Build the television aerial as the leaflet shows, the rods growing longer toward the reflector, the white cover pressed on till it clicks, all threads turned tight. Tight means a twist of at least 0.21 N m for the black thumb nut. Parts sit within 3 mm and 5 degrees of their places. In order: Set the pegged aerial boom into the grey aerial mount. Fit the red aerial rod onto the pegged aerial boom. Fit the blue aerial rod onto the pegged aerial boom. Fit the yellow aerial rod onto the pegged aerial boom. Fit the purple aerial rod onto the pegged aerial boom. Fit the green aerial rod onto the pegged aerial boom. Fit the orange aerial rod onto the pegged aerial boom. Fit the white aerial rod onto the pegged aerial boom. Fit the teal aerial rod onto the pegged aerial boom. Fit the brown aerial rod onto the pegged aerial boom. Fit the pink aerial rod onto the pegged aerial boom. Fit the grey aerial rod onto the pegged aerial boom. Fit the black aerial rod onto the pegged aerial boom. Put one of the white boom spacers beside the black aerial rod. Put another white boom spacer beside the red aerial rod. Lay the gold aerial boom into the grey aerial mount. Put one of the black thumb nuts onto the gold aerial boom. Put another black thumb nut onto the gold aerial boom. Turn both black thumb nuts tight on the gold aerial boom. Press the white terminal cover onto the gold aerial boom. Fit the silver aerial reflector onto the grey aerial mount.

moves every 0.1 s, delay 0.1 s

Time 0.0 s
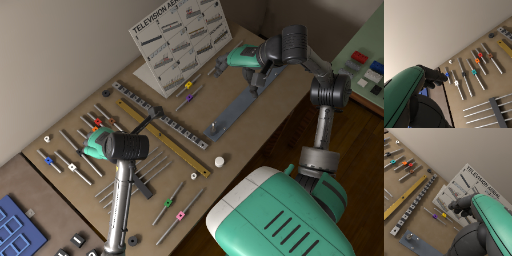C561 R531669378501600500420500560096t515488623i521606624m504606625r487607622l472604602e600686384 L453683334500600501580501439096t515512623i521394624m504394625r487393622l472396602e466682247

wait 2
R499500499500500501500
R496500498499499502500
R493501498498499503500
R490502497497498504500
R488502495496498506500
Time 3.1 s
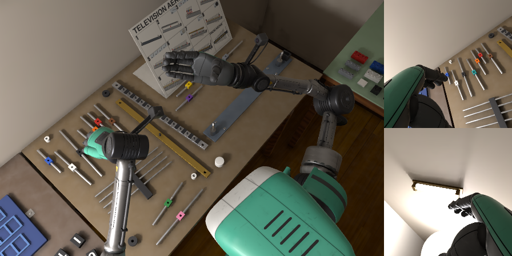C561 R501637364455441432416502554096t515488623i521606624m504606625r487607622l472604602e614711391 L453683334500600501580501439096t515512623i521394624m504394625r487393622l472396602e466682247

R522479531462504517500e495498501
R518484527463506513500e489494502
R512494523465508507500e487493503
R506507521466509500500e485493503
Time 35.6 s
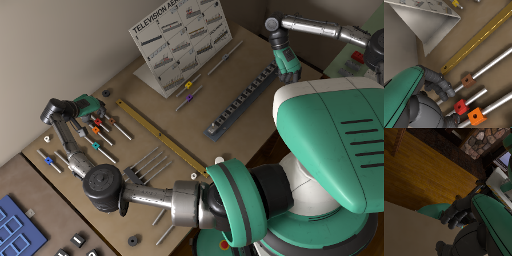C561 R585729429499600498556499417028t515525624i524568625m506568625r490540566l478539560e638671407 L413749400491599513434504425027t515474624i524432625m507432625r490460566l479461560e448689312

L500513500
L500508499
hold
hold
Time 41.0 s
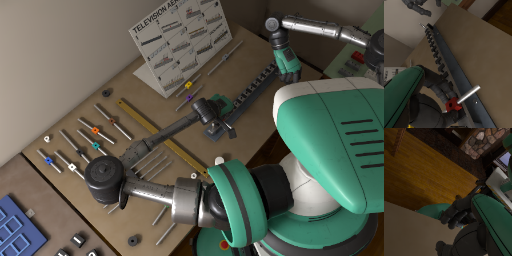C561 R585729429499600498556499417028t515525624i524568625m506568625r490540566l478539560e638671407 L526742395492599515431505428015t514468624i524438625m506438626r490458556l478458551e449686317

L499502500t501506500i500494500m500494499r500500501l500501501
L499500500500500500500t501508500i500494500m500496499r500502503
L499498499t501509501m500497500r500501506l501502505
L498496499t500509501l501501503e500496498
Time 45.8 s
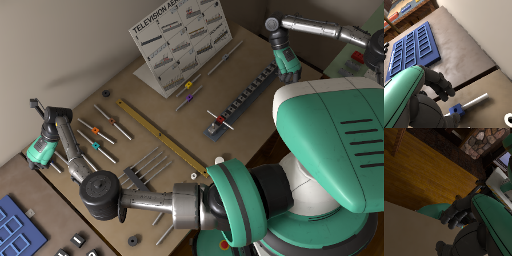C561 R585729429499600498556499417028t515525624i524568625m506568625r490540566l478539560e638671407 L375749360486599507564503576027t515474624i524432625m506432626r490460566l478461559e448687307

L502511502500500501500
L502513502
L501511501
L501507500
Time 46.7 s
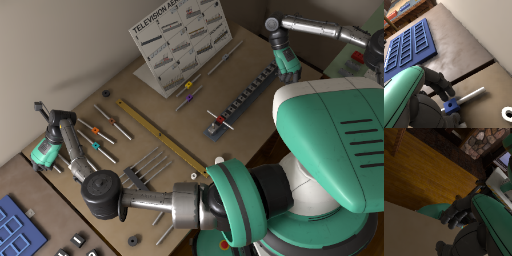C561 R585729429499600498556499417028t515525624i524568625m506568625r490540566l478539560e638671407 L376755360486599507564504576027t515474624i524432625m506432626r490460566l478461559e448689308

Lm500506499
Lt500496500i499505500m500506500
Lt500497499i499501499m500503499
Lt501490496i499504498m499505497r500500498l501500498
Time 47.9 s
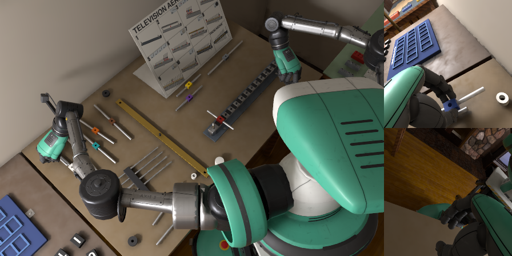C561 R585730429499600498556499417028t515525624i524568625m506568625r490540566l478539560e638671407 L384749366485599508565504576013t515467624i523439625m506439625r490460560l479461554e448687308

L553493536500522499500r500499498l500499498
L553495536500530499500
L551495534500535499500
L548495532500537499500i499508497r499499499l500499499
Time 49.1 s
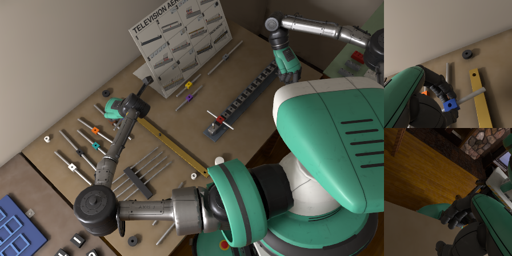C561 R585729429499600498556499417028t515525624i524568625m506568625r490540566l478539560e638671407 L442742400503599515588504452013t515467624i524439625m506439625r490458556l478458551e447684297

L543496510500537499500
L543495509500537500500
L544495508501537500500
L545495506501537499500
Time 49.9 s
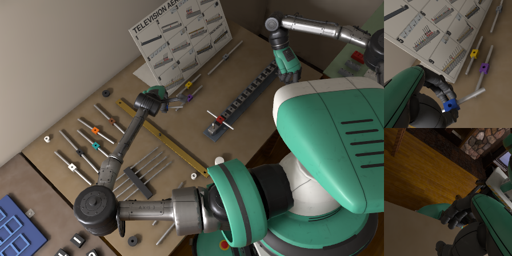C561 R585729429499600498556499417028t515525624i524568625m506568625r490540566l478539560e638670407 L477739405513599506510504401013t515467624i524439625m506439625r490458556l478458551e447684297

L555494497500537499500e500496522
L558495495500537499500
L562494495500534499500
L565494494500530499500
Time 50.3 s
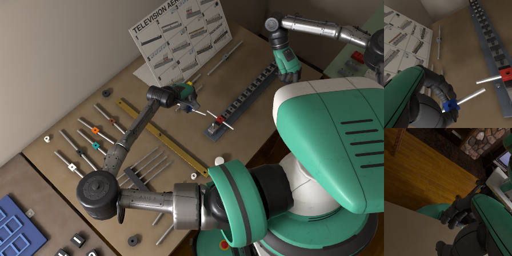C561 R585730429499600498556499417028t515525624i524568625m506568625r490540566l478539560e638671407 L502737403514599497454504411013t515467624i524439625m506439625r490458556l478458551e447683306

L563495493500522499500
L557498494
L544503495e506498522
L528509496e505499515
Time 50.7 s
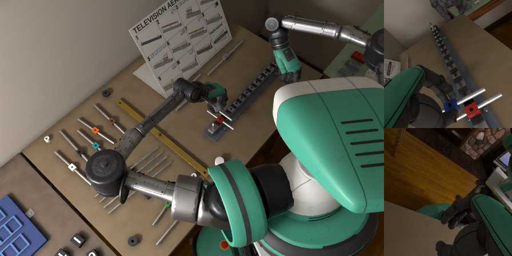C561 R585729429499600498556499417028t515525624i524568625m506568625r490540566l478539560e638671407 L526736401513599494433504426013t515467624i524439625m506439625r490458556l478458551e450684320

L513510498e502500507
hold
hold
L500499500
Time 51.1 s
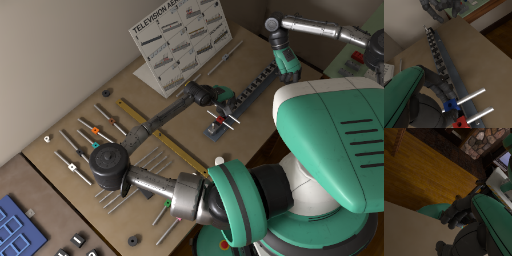C561 R585730429499600498556499417028t515525624i524568625m506568625r490540566l478539560e638671407 L531739400514599494434505425013t515467624i524439625m506439625r490458556l478458551e451684324

hold
hold
L501503501500501499500
L502506501
L501508501501501499500
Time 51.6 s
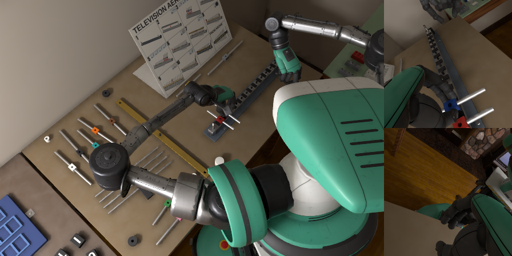C561 R585729429499600498556499417028t515525624i524568625m506568625r490540566l478539560e638671407 L531739400514599494434505425013t515467624i524439625m506439625r490458556l478458551e451684324

L501508500
L500505500
hold
hold
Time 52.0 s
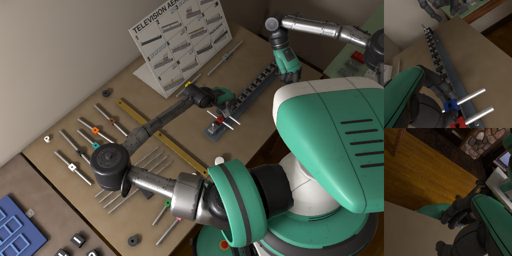C561 R585729429499600498556499417028t515525624i524568625m506568625r490540566l478539560e638671407 L532742401515599495433506426013t515467624i524439625m506439625r490458556l478458551e451685325

L500502500t501488496i499506498m500505498
Lt500496499i500502499m500502499
Lt500501500i500499500m500499500
Lt500501500i500499500m500499500
L500501499t500502500i500498500m500498500
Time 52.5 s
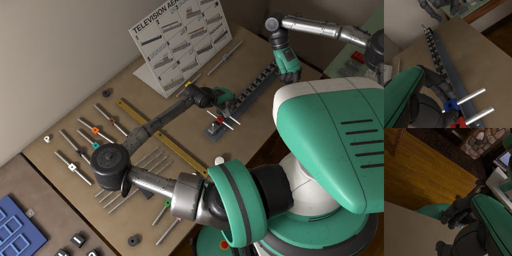C561 R585729429499600498556499417028t515525624i524568625m506568625r490540566l478539560e638671407 L532742401515599495433506426014t515468624i524438625m507439625r490458556l478458551e451685325

L500498499t500503500i500498500m500497500
L500495499t500504500i500497500m500497500
L500491500
L500487500t500503500i500499500
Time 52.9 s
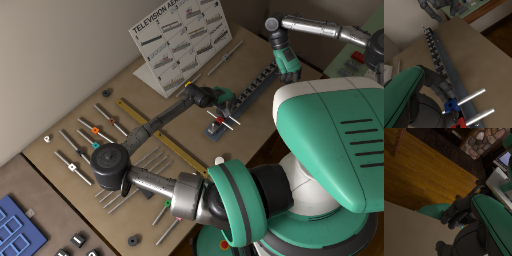C561 R585730429499600498556499417028t515525624i524568625m506568625r490540566l478539560e638671407 L532742401515599495433506426018t515469624i524436625m507436625r490458556l478458551e451685325

L499483501m500499500r500501502l500501501
L495482506r500501504l500501503
L490482512500498500500t500500501l501502506
L485484518501488501500i500499500r500501507l500501504
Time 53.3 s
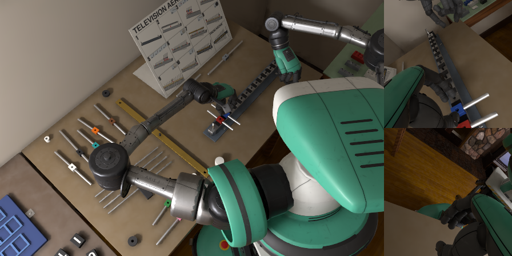C561 R585729429499600498556499417028t515525624i524568625m506568625r490540566l478539560e638671407 L532736401515599495433506426023t515472624i524435625m507434625r490458557l478459551e451683324

L482486522502476502500r500501505l500500502
L481489523503468503500r500501505l500500502
L481491523503465504500r500500502e501489503
L482492522504463505500e505489511
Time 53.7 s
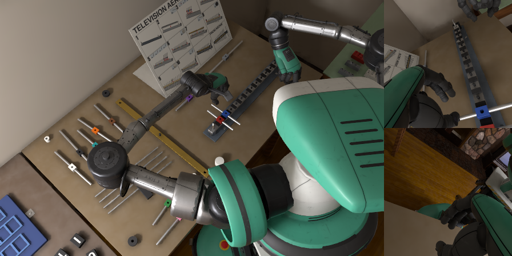C561 R585729429499600498556499417028t515525624i524568625m506568625r490540566l478539560e638671407 L524730410513599501456507411024t515472624i524434625m507434625r490460564l478460556e451681324

L483493522504463505500r500500501l500500502
L483495523503463505500
L482495525502463505500l501500501
L481498526502466505500l501500501
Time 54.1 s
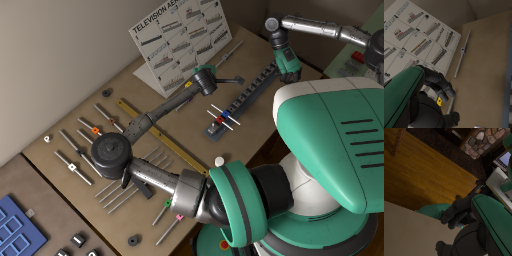C561 R585730429499600498556499417028t515525624i524568625m506568625r490540566l478539560e638671407 L517727419505599509504509401024t515472625i524434625m507434625r490460566l478460559e454677330

L481501525501471505500l501501501e518494529
L484506521500481504500
L488508516
L493508508
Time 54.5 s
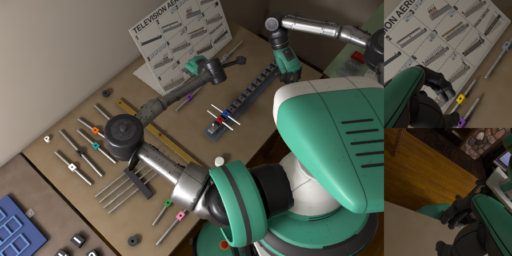C561 R585729429499600498556499417028t515525624i524568625m506568625r490540566l478539560e638670407 L509727429496599511542511410024t515472625i524434625m507434625r490460566l479461560e460676341

L497503503501500500500
L500500500
hold
hold
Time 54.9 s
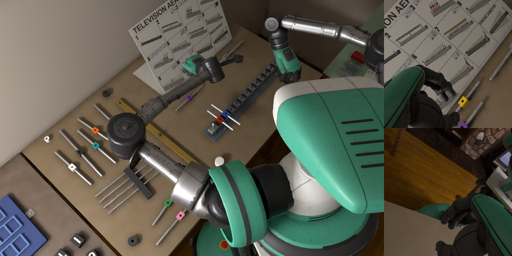C561 R585730429499600498556499417028t515525624i524568625m506568625r490540566l478539560e638670407 L507729431496599511543512411024t515472625i524434625m507434625r490460566l479461560e460677342

R500500500 L500501500
R500501500
Re498496499 Le502494499
Re496491497 L500500499e504489499
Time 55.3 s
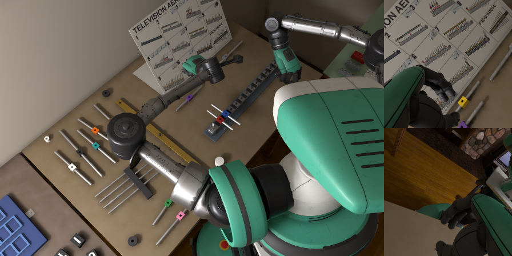C561 R585730429499600498556499417028t515525624i524568625m506568625r490540566l478539560e638670407 L507730431496599511543512411024t515472625i524434625m507434625r490460566l479461560e460677342

R500499499e495487496 Le505485498
Re494488496 Le505487498
Re494488496 Le506486498
Re494487495 Le506485498
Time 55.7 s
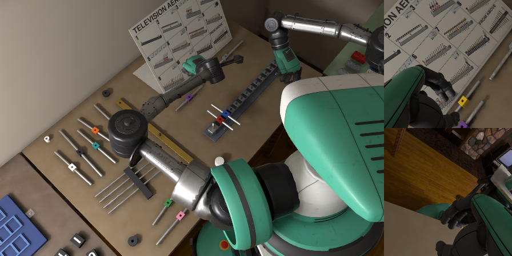C561 R585730429499600498556499417028t515525624i524568625m506568625r490540566l478539560e636666406 L507729431495599511543512410024t515472625i524434625m507434625r490460566l479461560e462672341

Re494488496 Le506486499
R500500499e494488496 Le505488499
Re495490497 L500499499e504490499
Re497492497 Le504491499
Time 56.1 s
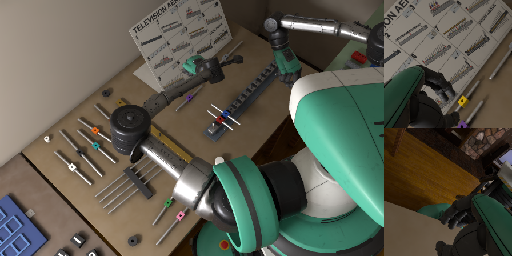C561 R585730429499600498556499417028t515525624i524568625m506568625r490540566l478539560e633661404 L507730431496599511543512410024t515472625i524434625m507434625r490460566l479461560e464666341

R500499500
R500498500
hold
L500498501
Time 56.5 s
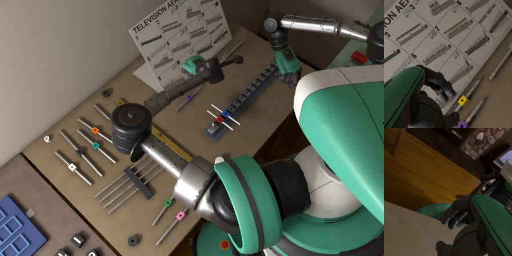C561 R585730429499600498556499417028t515525624i524568625m506568625r490540566l478539560e632659403 L507730431496599511543512410024t515472625i524434625m507434625r490460566l479461560e465664340

hold
hold
hold
L498493502500499500500t500502500i500499500m500498500
L495492506500496500500
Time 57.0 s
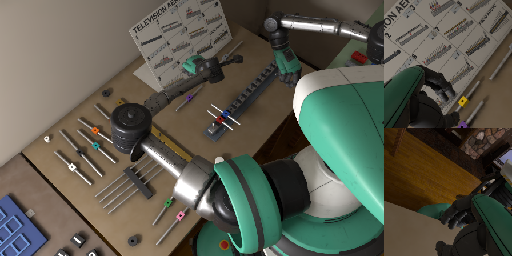C561 R585730429499600499556499417028t515525624i524568625m506568625r490540566l478539560e632659403 L507730431496599511543512411024t515472625i524434625m507434625r490460566l479461560e465664340

L489507515500488500500
L485528521500479500500e523513523
L483541522500474501500
L485541519500476501500
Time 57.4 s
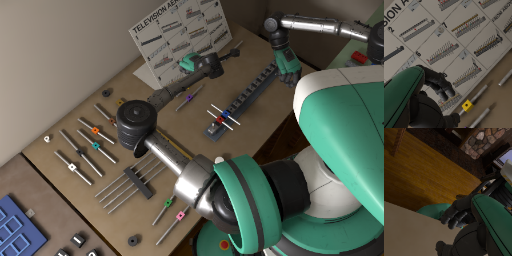C561 R585729429499600499556499417028t515525624i524568625m506568625r490540566l478539560e632659403 L503733436495599510556511418027t515474625i524433625m507432625r490460566l479461560e470666345

L491536511500484501500
L496525505501492500500
L498513500
hold
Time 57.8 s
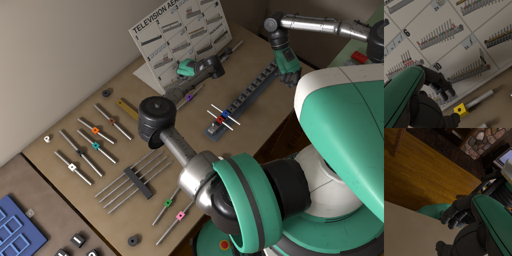C561 R585730429499600499556499417028t515525624i524568625m506568625r490540566l478539560e632659403 L499747442492599508574511434027t515474625i524433625m507432625r490460566l479461560e479674352

hold
hold
L501506500
L501513500
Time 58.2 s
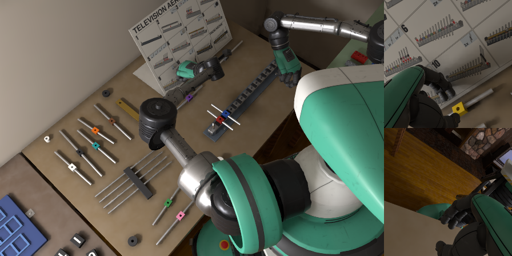C561 R585729429499600499556499417028t515525624i524568625m506568625r490540566l478539560e632659403 L499748442492599508575511434027t515474625i524433625m507432625r490460566l479461560e479675352

L501516499e505505503
L500513500
L499508500m500499501
L500503500
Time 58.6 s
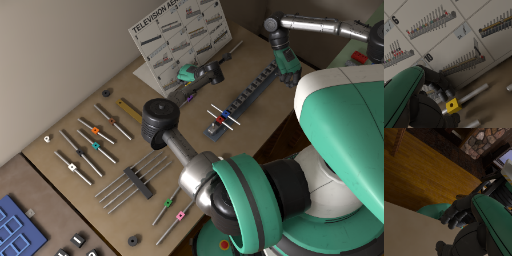C561 R585729429499600499556499417028t515525624i524568625m506568625r490540566l478539560e632659403 L499753442492599508574511434026t515474625i524433625m507433625r490460566l479461560e481677353

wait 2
Lt500497500i500502500m500502500
L500501500t500491500i500508500m500505500
Lt500495500i500510500m500505500
Lt500495500i499505500m500505500
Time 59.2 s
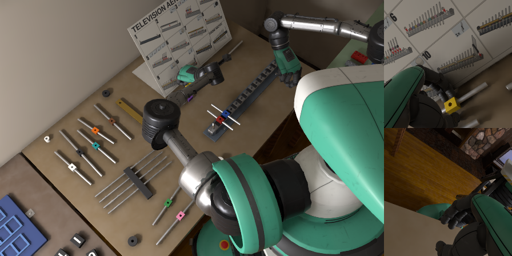C561 R585729429499600499556499417028t515525624i524568625m506568625r490540566l478539560e632659403 L499754442492599508575511434022t515472625i524435625m507435625r490460566l479461560e481677352

Lt501500500i499500500m500505500
Lt501496499i499503499m500502499
Lt501490497i499506498m500503498r500500498l500499498
Lt501483495i499509498m499506497r500500497l500500497
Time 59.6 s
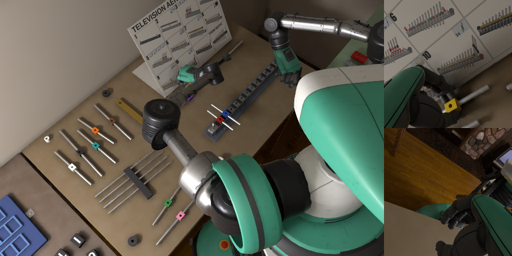C561 R585729429499600499556499417028t515525624i524568625m506568625r490540566l478539560e632659403 L499754442492599508575511434016t515469625i524439626m507439626r490460566l479461560e481677352

L500499500t502482494i499509497m499507497l501500497
L502491498i498510497r500500497l501500497
L506482495500501501500m500508497r500500497
L514477487500509501500r500500497l500500498
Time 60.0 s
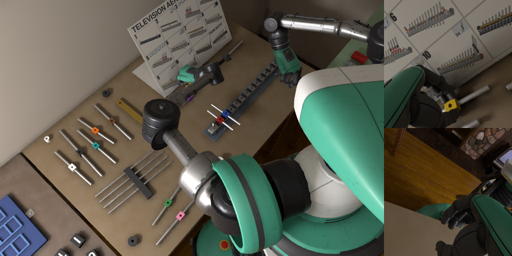C561 R585729429499600499556499417028t515525624i524568625m506568625r490540566l478539560e632659403 L499754441492599508575511434013t515467624i524440626m506439625r490460563l479461556e480677352

L521477480500518500500t502483495r500500497l500500498
L525480476499527500500e473482480
L524482476499533500500m499507497r500499497l500499498e473482477
L523486477499536500500e475484476
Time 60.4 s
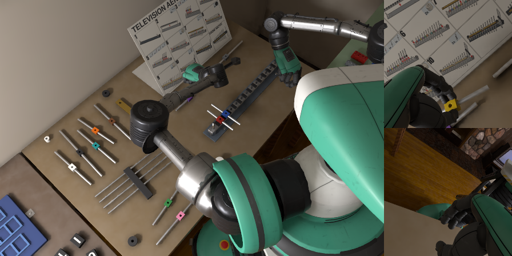C561 R585729429499600499556499417028t515525624i524568625m506568625r490540566l478539560e632659403 L507745435493599510558512420013t515468624i523440626m507439625r490460560l479461554e473671347

L522487479499536499500e477487475
L522490479499536499500t501483494r499499498l500499499e481488478
L522491479500536499500e484487480
L522492479500536499500
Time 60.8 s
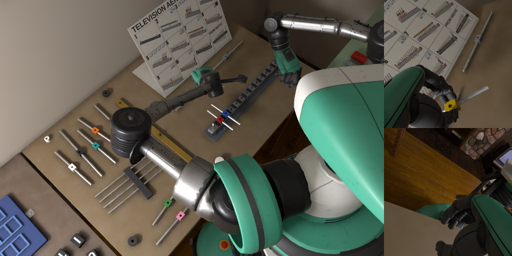C561 R585729429499600499556499417028t515525624i524568625m506568625r490540566l478539560e632659403 L515740427497599511519512403013t515468624i523440626m506439625r490459558l479460552e464666338

L523492479500536499500r500498499l500499499
L524493477499536499500
L526494475499535500500e501474499
L526495475500531499500e504473502
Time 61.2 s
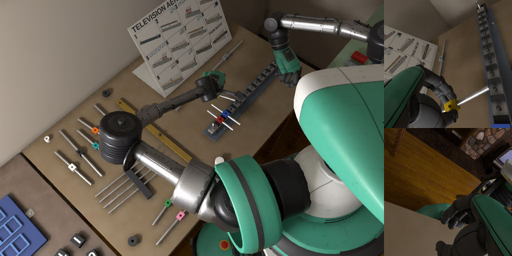C561 R585729429499600499556499417028t515525624i524568625m506568625r490540566l478539560e632659403 L526737417503599511464511407013t514468624i523440626m506439625r490457556l478458551e460660333

L526498476500524499500
L520505481500514499500
L513511488
L506509494
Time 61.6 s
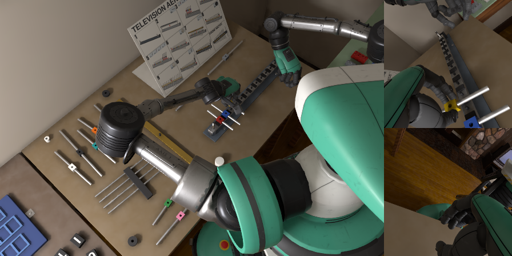C561 R585729429499600498556499417028t515525624i524568625m506568625r490540566l478539560e632658403 L536736408507599510435512425013t514468624i523440626m506439625r490457556l478458551e462653334

hold
L500500500
hold
hold
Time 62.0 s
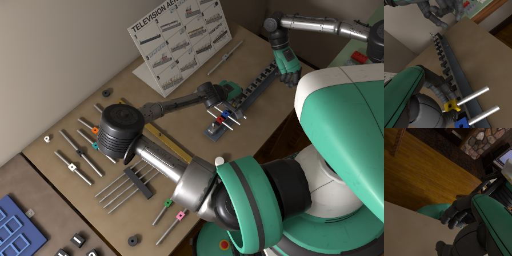C561 R585729429499600499556499417028t515525624i524568625m506568625r490540566l478539560e632659403 L537739406507599509435512425013t514468624i523440626m506439625r490457556l478458551e461655334

L501503500500498499500
L501507500499496499500
L500509500499497499500
L500508500
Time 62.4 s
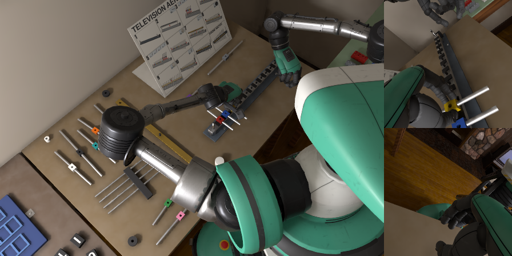C561 R585729429499600499556499417028t515525624i524568625m506568625r490540566l478539560e632658403 L537740406508599509437512423013t514468624i523440626m506439625r490457556l478458551e461657334

hold
hold
hold
L500502500t501487497i499507498m500506498
R500499500t500503500i499499500m500499500r500500499 L500503500t500496499i500502499m500502499
